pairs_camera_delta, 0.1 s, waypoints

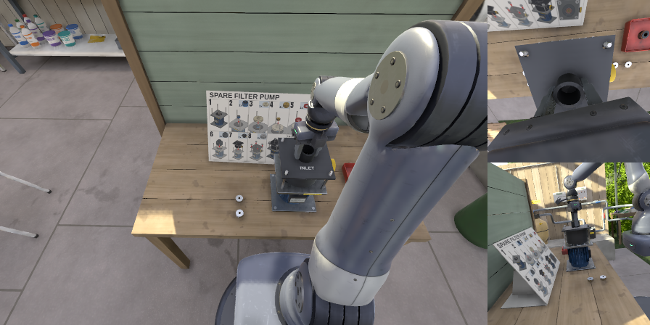R 195 -29 689, -1 59 81, 98 -14 11, 49. Base. Camera 799, 0 -59 -81

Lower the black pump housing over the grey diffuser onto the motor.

position x=+1 y=+1 z=+2 rotation rx=+0.0 ry=+0.1 rz=-0.1 grip=-10 | base forward=+0 left=+0 turn_left=+0.0
